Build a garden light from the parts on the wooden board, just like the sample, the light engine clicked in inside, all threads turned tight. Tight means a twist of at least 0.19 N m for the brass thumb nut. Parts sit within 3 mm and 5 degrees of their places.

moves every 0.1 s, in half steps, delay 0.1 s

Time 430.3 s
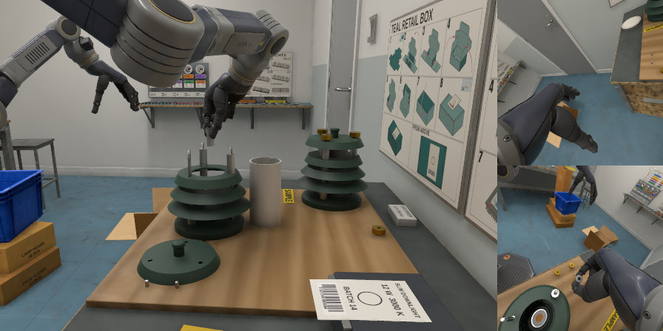C514 R479532447477596487451500587003t515533624i516558625m506544564r490541557l478541551e472492366 L405528517500600500421500438096t515512623i521394624m504394625r487393622l472396602e348525455

R482442418e492498433
R480450415e486500432
R480458412e480504434
R480482419e471512442
R484520436498500501500e464522457
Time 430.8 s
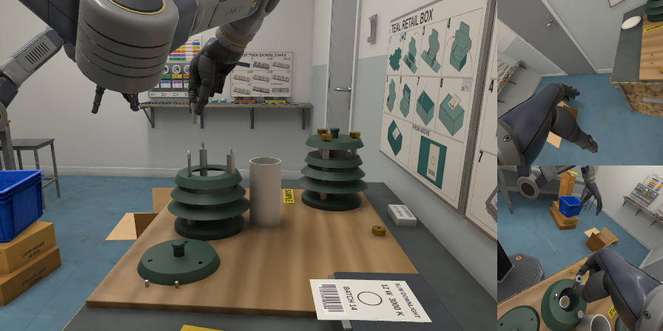C514 R475518424477596487452500588003t515533624i516558625m506545563r490542556l478542551e468493348 L405528517500600500421500438096t515512623i521394624m504394625r487393622l472396602e348525455

R490544459e468524473
R496544483
R499530498
R498514501
hold
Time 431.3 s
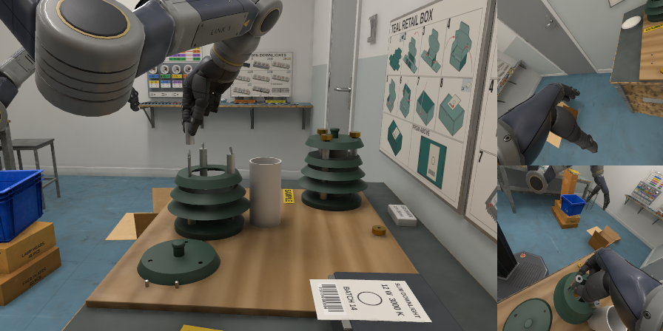C514 R473527417476596487452500588003t515533624i516558625m506545563r490542556l478542551e461498341 L405528517500600500421500438096t515512623i521394624m504394625r487393622l472396602e349525455

R497500499
hold
hold
R496504501
R494508502
R496508501
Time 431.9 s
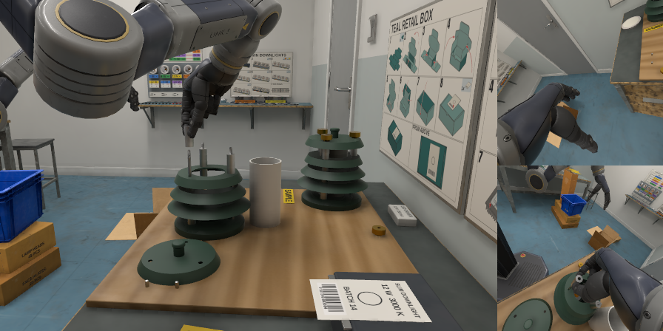C514 R473528417476596486452500588003t515533624i516558625m506545563r490542556l478542551e461498341 L405528517500600500421500438096t515512623i521394624m504394625r487393622l472396602e348525455

R497508499
R499508498
R497508499
R497510499
R499510498
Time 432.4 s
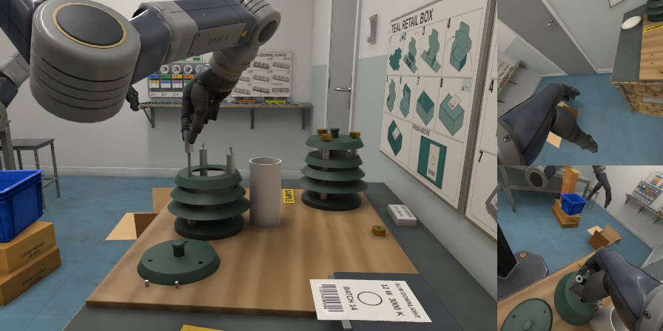C514 R473531417476596487452500588003t515533624i516558625m506545563r490542556l478542551e460500341 L405528517500600500421500438096t515512623i521394624m504394625r487393622l472396602e348525455

R499506498
hold
R497500499
hold
hold
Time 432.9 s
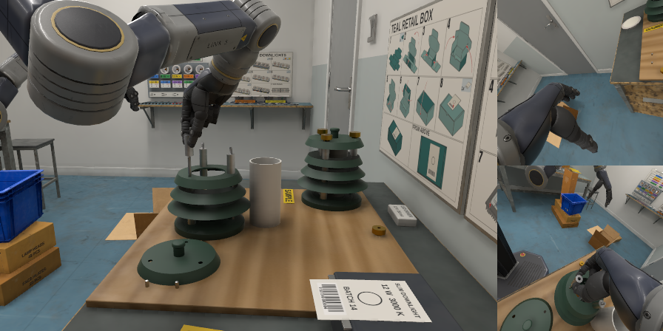C514 R473532417476596487452500588003t515533624i516558625m506545563r490542556l478542551e459500341 L405528517500600500421500438096t515512623i521394624m504394625r487393622l472396602e348525455

R497520499t503513496i502488496r500501500
R497542499t503520493i503481493l500500501
R497546499t504521492i504480492
R499538498
R497522499i503479491l501500500
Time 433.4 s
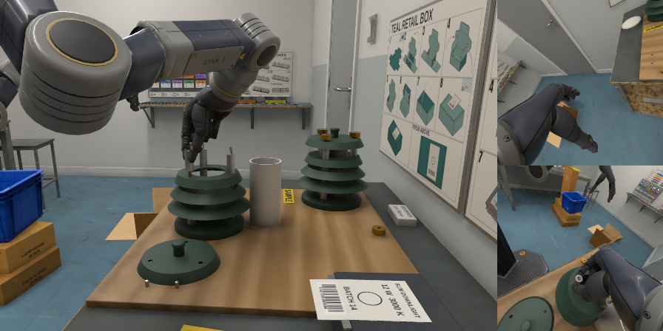C514 R473541417476596486452500588002t515534623i519558625m506545563r490543556l478542551e457503342 L405528517500600500421500438096t515512623i521394624m504394625r487393622l472396602e348525455

R497508499e502496499
hold
Rt508519493i496480490
Rt510519493i496479490
hold
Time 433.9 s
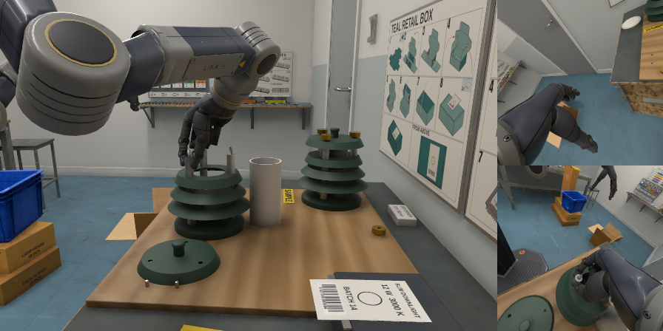C514 R473543417476596486452500588000t512536623i522557625m506545563r490543556l478542551e456503342 L405528517500600500421500438096t515512623i521394624m504394625r487393622l472396602e348525455

Rt511520493i500479491
Ri503481492
Rt503517494i502486494
Rt499506498i501495498
Rt497499500i499500500
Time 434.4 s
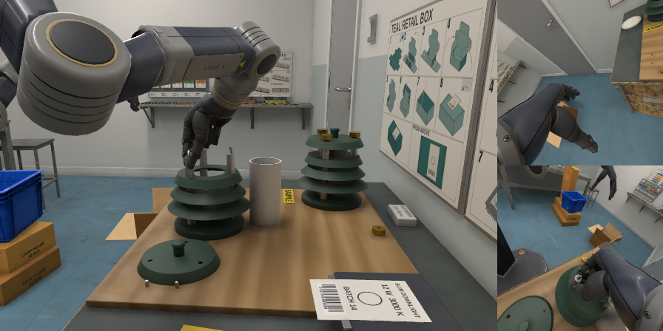C514 R473543418476596487452500588002t519534624i516558625m506545563r490543556l478542551e456503342 L405528518500600500421500438096t515512623i521394624m504394625r487393622l472396602e348525455

Rt498497500i500501500
Rt499497500i499502500
Rt500496500i499503500
Rt499494500i499509500m500498503r500498503l501498502
Ri500507500m500498505r500499503l501497503
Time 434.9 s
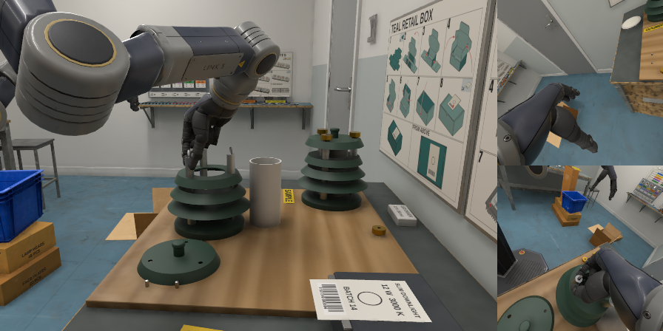C514 R473543417476596487452500588009t516529624i515562625m506545563r490543556l478542551e456503342 L405528517500600500421500438096t515512623i521394624m504394625r487393622l472396602e348525455

Ri500505500m500499507r500498507l500498505
Rt499499500m500500504r500500504
R497496499r500500504
R497478499m500500502r500500502l501500502
R497460499r500500502
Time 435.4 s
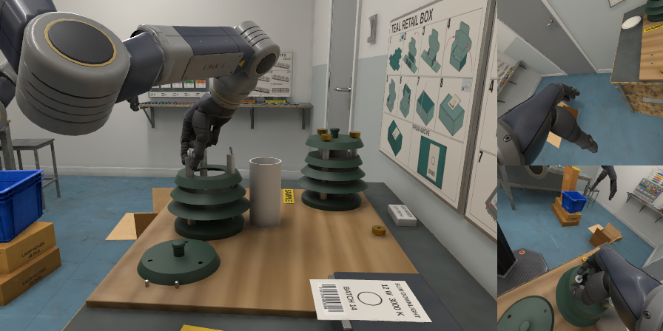C514 R473542417476596486452500588015t515525624i515568625m507543570r490541563l478539557e456503342 L405528517500600500421500438096t515512623i521394624m504394625r487393622l472396602e348525455

R497454499m500500502r500500502l500500502
R497458499m500500502l500500502
R497476499m500500502r500499501
R498492501m500500502
Rm500501502
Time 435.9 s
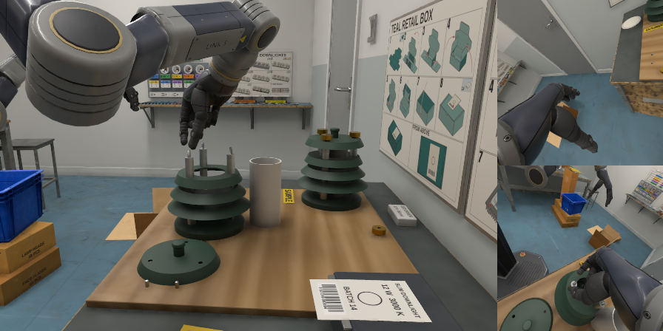C514 R473533417476596487452500588015t515525624i515568625m507543573r490541566l479539559e459500341 L405528517500600500421500438096t515512623i521394624m504394625r487393622l472396602e348525455

hold
hold
Rt500496501i500505501m499500504
Rt500485502i500518502m499504521
Rt500473501i503528501m498527543
Rt500469498i506529498m498549545
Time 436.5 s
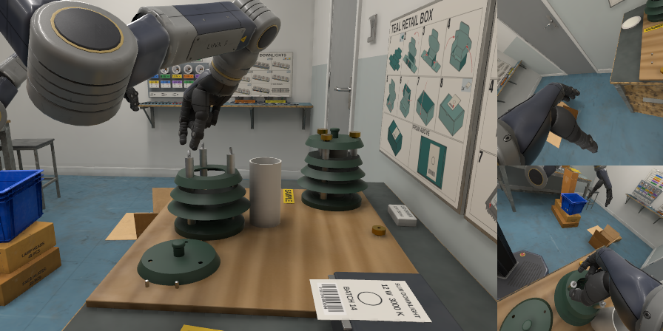C514 R473533417476596487452500588031t515516626i515581627m506544588r490540566l479539560e459500341 L405528517500600500421500438096t515512623i521394624m504394625r487393622l472396602e348525455

Rt500477497i506520496m499557527
Ri506509497m502535507
Rm502518500
hold
R500498500t500503501i501498500m501495500
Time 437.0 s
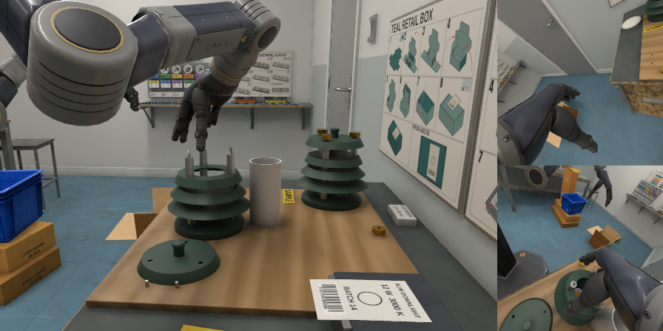C514 R473533417476596487452500588096t515488623i523602626m506604625r490540566l479539560e459500341 L405528517500600500421500438096t515512623i521394624m504394625r487393622l472396602e348525455

R515494504502496496500t500511502i500492500m501489500
R534490511504490492500t500511501m500489500
R555486519507484488500t500505500m500495500
R569484524508480487500t500502500e552456535
R578484528512476485500t500502500m500498500e551452541
